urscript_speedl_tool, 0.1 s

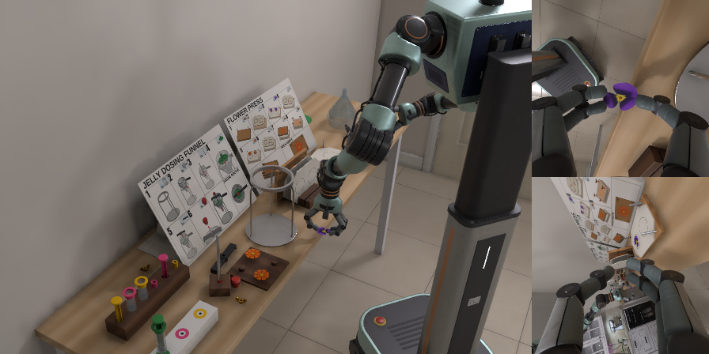R 443 1080 1974, -92 25 -31, 27 96 -3, 16, tips 0 -17 146, 12 16 146, -12 16 147. L 198 1206 1480, -5 100 -2, -97 -5 25, 35, tips 0 28 130, 12 -24 131, -12 -25 130. Base. Camera 1229, 0 56 83, 100 -1 0

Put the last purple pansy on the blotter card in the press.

speedl(in_tool([0.000, 0.000, 0.000, 0.00, 0.00, 0.00]), a=5) # right
rq_move(222) # right
set_thumb([0.000, 0.000, 0.000]) # right
set_index([0.000, 0.000, 0.000]) # right
set_middle([0.000, 0.000, 0.000]) # right
speedl(in_tool([-0.262, -0.003, -0.038, -0.04, -0.07, 0.89]), a=5) # left
rq_move(189) # left
set_thumb([0.000, 0.000, 0.000]) # left
set_index([0.000, 0.000, 0.000]) # left
set_middle([0.000, 0.000, 0.000]) # left
set_base([0.000, 0.000, 0.00])
